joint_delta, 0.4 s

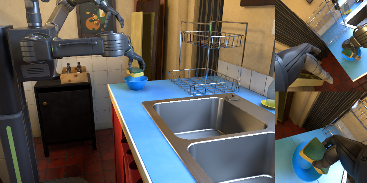R joints 93 18 -94 98 59 -69 66, 542 47 106, 0 0 -100, 93 36 0, 49, tips 14 8 105, 17 69 105, 3 70 106, -11 66 102, -23 66 91. L joints 154 48 -118 116 103 -76 62, 447 171 345, 0 0 -100, -100 0 0, 81, tips 13 10 103, 18 -89 104, 3 -90 105, -11 -90 102, -24 -88 86. Torso joints 734. Camera 250 -1227 417, 22 92 -32, 97 -23 -1

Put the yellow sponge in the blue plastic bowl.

R500502500501500500499484t499506500i500498500m500499500r501498500l500500500
